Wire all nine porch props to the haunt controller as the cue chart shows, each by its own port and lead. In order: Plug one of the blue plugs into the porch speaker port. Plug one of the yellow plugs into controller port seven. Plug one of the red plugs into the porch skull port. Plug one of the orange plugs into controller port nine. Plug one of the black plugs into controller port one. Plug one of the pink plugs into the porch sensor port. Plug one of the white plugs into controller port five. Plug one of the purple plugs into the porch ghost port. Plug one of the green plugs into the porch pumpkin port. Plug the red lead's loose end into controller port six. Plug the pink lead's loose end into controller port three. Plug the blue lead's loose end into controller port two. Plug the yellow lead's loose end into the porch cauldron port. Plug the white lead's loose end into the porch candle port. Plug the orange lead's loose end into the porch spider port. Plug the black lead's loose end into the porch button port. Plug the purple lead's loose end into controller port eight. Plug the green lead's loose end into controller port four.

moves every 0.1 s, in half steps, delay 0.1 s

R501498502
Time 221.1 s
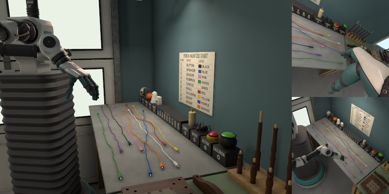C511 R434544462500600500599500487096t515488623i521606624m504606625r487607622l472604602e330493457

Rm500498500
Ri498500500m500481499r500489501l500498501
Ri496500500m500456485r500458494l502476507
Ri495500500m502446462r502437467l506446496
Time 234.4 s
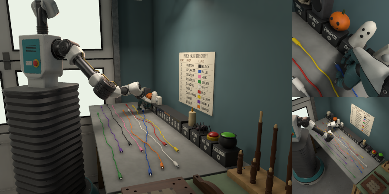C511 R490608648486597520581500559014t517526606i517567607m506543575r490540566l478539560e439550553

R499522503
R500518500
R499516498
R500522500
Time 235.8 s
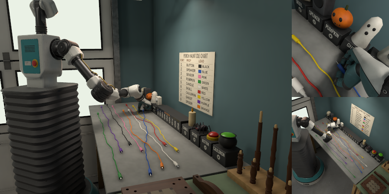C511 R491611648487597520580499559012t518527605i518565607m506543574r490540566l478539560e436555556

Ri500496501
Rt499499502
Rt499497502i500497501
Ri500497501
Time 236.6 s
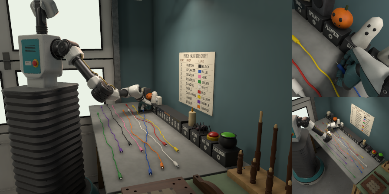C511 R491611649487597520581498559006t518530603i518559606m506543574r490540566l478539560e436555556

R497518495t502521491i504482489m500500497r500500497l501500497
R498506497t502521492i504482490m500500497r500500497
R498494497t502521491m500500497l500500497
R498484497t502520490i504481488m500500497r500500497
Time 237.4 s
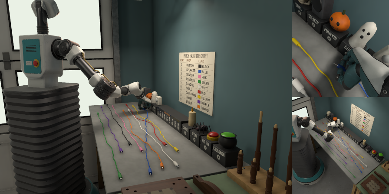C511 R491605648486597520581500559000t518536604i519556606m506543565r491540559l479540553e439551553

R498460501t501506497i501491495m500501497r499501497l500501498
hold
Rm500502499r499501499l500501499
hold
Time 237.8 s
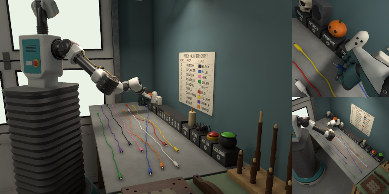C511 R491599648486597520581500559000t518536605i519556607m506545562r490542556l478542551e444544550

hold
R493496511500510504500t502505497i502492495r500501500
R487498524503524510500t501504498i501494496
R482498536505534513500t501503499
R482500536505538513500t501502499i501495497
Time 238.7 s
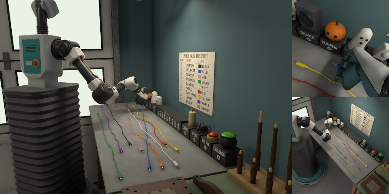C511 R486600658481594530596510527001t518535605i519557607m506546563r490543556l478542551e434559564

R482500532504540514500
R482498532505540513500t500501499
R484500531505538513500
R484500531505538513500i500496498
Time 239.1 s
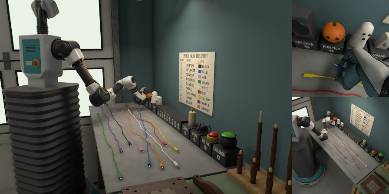C511 R483600665482591538598519501001t518535605i519557607m506546563r490543556l478542551e426566576

R484498531504538514500
R484498531504540514500
R484498531504540514500
R482500532504538514500
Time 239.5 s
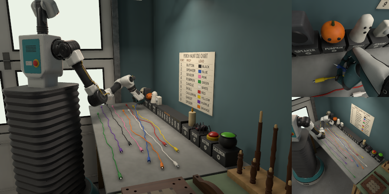C511 R480600671484588545593529476001t518535605i519557607m506546563r490543556l478542551e420570588

R482500532505538513500
R484500531505538513500
R482498529505540513500
R482498532504540514500
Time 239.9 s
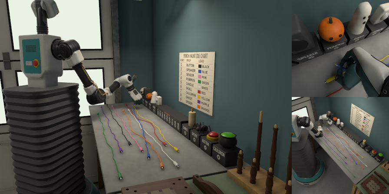C511 R478601677488585551582537457001t518535605i519557607m506546563r490543556l478542551e416570599

R480498533504540514500
R480498533504538514500
R480498533507538515500
R482498532507538515500
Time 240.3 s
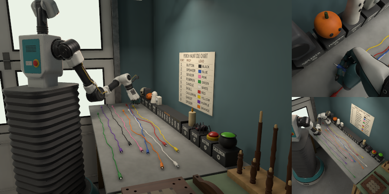C511 R474601684495583556562547437001t518535605i519557607m506546563r490543556l478542551e413568609

R481498535505540513500
R479500536504540514500
R481502539504540514500
R488506538504536514500
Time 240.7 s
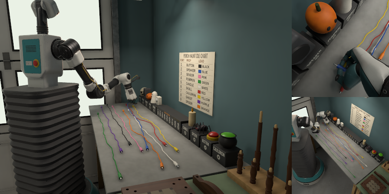C511 R471601691503581559538554425001t518535605i519557607m506546563r490543556l478542551e411565619

R503514528503526510500
R515520517
R514516508501504502500
hold
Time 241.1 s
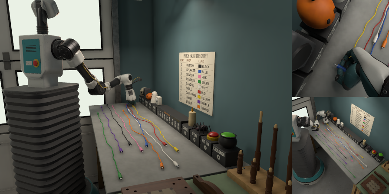C511 R472605696507580560523557421001t518535605i519557607m506546563r490543556l478542551e412561626

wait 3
R499496498
hold
hold
R499494498
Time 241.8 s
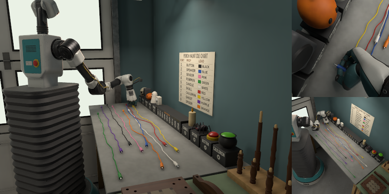C511 R473606697507580560523557421001t518535605i519557607m506546563r490543556l478542551e412560626

hold
hold
hold
R518498503501496495500
R536500506504490491500
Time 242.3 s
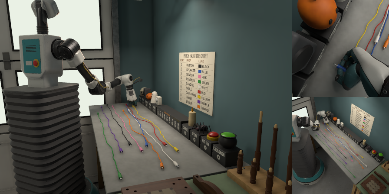C511 R473605697507580560523557421001t518535605i519557607m506546563r490543556l478542551e412560626

R542500508504490491500
R533498508503492493500
R523496507501496495500
R518496503
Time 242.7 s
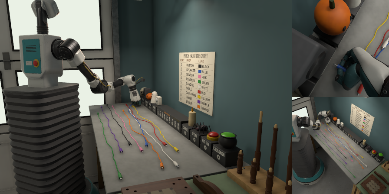C511 R481606698507578562531557424001t518535605i519557607m506546563r490543556l478542551e416558627

R513496502
R511494503
R509496504
R508496502
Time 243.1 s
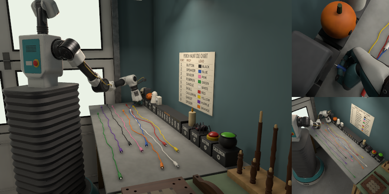C511 R483606699508578562532557424001t518535605i519557607m506546563r490543556l478542551e418556628

Rt501504499i501494498
Rt501505498
Rt501506498i501493497
Rt502507497i502492496
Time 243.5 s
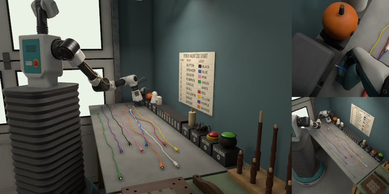C511 R484606699508578562532557424001t517535605i519556607m506546563r490543556l478542551e418555629

Rt502508496i502491495
Rt503515492i503485491m500499501r500500501l501499501
Rt504522486i504479484
R502494503t504524484i505478482
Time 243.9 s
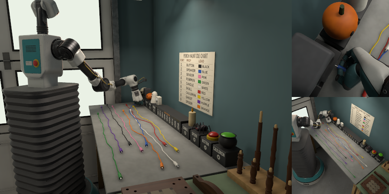C511 R484606699508578562532557424000t517535605i519556607m506545563r490543556l478542551e418555629

R507494503500502500500t504525484i505477482m500500499
R509494504500504500500r500501499l500501499
R512492504500508500500
R513492506500512500500i506476480
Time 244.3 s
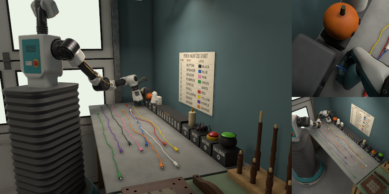C511 R485606700509578562530557423000t517536605i519556608m506545563r490543556l478542551e419554630

R513492506502514499500
R515492505501512497500
R517492506
R519490505502504499500
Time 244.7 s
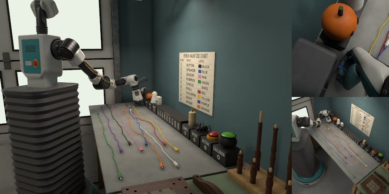C511 R486606700514578561524557421000t516537605i519556608m506545563r490543556l478542551e419552632

R519486505502502499500i506476482
R520486507
R517488509
R517490509
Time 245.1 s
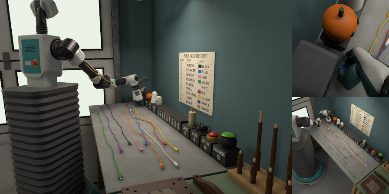C511 R487606701514579560523557421000t514537605i518557608m506545563r490543556l478542551e420551633

R517494506
R519494505
R520490502
R521490504
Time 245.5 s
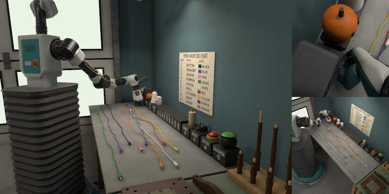C511 R487606701514578561523557421000t514537605i518556608m506545563r490543556l478542551e420550633

R522490506
R520490507
hold
hold
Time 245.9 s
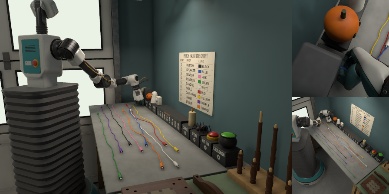C511 R488605701514578560523557421000t513537605i518556608m506545563r490543556l478542551e420550633

R509492504500498500500t504513493i503486492
R505494501499496503500t499500500i500499500
R500496500500494504500t500498500i500502500
R497498499t500496502i499504500
R493500497499496503500t502493500i499507499m500499503r500499502l500499501
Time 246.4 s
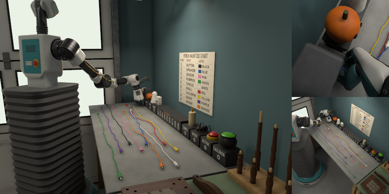C511 R488605701512579561523557421001t513536605i518558609m506545563r490543556l478542551e421550633

R491498496t503492501i499508500m500499506r500496504l501497503
R488486496t503497500m500500506r500499505l500499504
R483472494t503500501i500502500m500500506r500499503l500499503
R476466491t502502500i500499500m500500505r500501504l501499505
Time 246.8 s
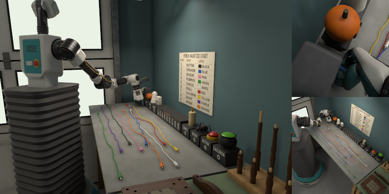C511 R487605700510579560524557421012t516528606i517566608m506544569r490541560l478540554e421551632

R469470491i500498500m500500504
R455474487r500501503l501500504
R444476485r500500502l500500502
R446480483m500500501
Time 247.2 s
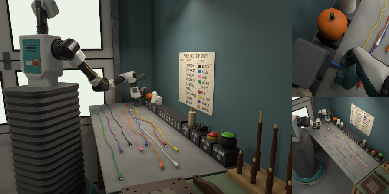C511 R481600699510579561524557421009t517530606i517565608m506544573r490541564l479539559e417555629

R458484488r500499501
R475490494
Rr500499501
hold
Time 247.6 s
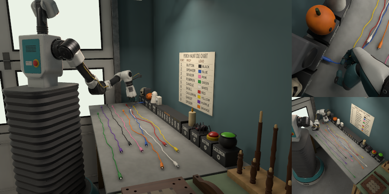C511 R473597696510579560524557421009t517530606i517564608m506544574r490541566l479539560e412560626

hold
hold
R497496495498488497500t500499500
R497498490496476493500
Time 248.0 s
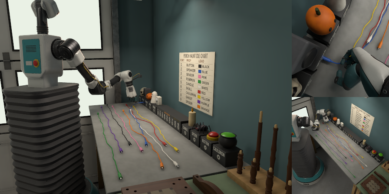C511 R473597696510579560524557421009t517530606i517564608m506544574r490540566l479539560e412560626

R495500487494468490500
R495500487495464487500
R495500487495462487500
R496498489495462487500
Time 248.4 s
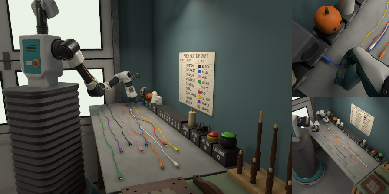C511 R473598694503581559541553426010t517529606i517564608m506544574r490540566l479539560e411562623

R496498489495462487500
R496500489495462487500
R495500487495462487500
R496500489495462487500
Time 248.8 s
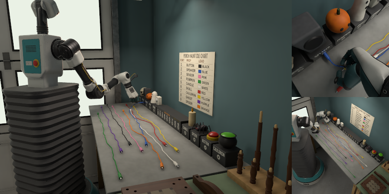C511 R472599692494583555566545439010t517529606i517564608m506544574r490540566l479539560e410566618

R494500490495462487500
R494500490495462487500
R494498490495462487500
R496498489495464487500
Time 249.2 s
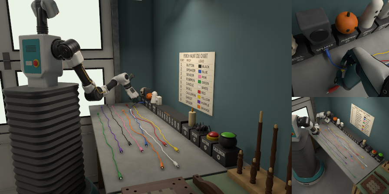C511 R471599690488586550583536457010t517529606i517564608m506544574r490540566l479539560e409568613

R495498491495464487500
R494500490493462488500
R495500491495462487500
R496500489495462487500
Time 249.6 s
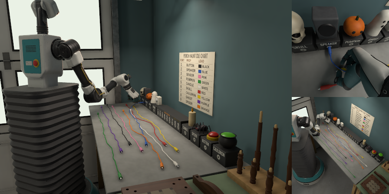C511 R470600688484589543593528475010t517529606i517564608m506544574r490540566l479539560e408570609

R494498490495462487500
R494498490495462487500
R494500490495462487500
R494500490495462487500
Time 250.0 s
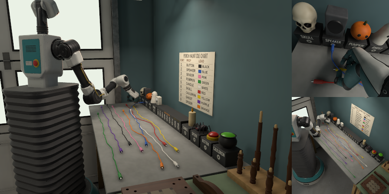C511 R469600686482592535598520499010t517529606i517564608m506544574r490540566l479539560e409572604

R494500490495464487500
R494498490495464487500
R493500488495462487500
R493498488493462488500
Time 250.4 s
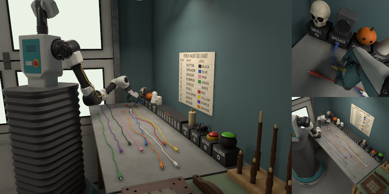C511 R469601683482595526596511526010t517529606i517564608m506544574r490540566l479539560e410572599

R492500491494468490500
R493498492498476492500
R495498496499486494500
hold
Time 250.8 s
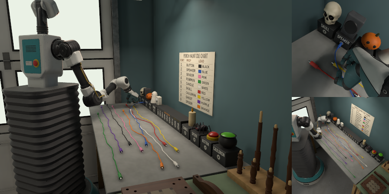C511 R468602681484597520589506545010t517529606i517564608m506544574r490540566l479539560e411573595

R497496499
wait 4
R497498499
hold
hold
R508492486
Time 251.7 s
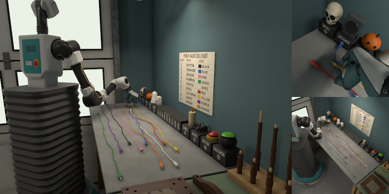C511 R468602681485597519589505546010t517529606i517564608m506544574r490540566l479539560e411573594

R521488469
R533482454
R537480450
R532482455
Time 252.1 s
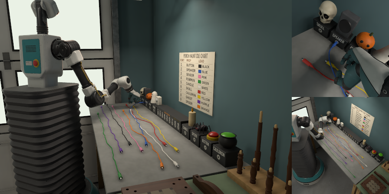C511 R472600675485597519589505546010t517529606i517564608m506544574r490540566l479539560e416572589

R524486467
hold
R503494493
hold
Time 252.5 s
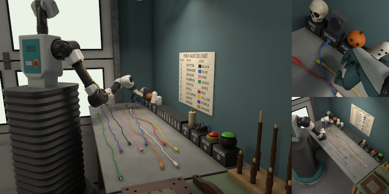C511 R477598670485597519589505546010t517529606i517564608m506544574r490540566l479539560e423569580

hold
hold
R488502514500498500500
R477506528500496500500
R465510542500496500500
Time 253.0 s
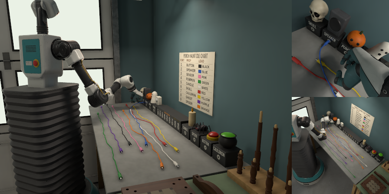C511 R476599670485597519588505546010t517529606i517564608m506544574r490540566l479539560e422569581

R461512547500496500500
R465510542500496500500
R475506532500496500500
R484502516
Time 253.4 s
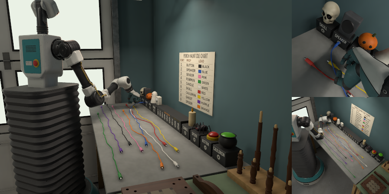C511 R470601678484597519587505549010t517529606i517564608m506544574r490540566l479539560e414572590

hold
hold
hold
R508486505
